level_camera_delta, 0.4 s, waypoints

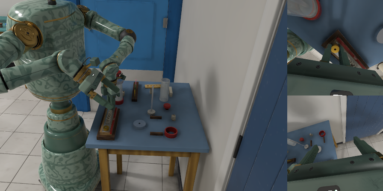R -99 450 744, 77 63 -7, -8 0 -100, 110. L -144 659 1010, 1 100 0, 56 0 -83, 24. Base. Camera 717, 2 51 86, 100 -3 0

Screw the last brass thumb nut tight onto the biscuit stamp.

R500500500 L499501500502614501477 B500500500
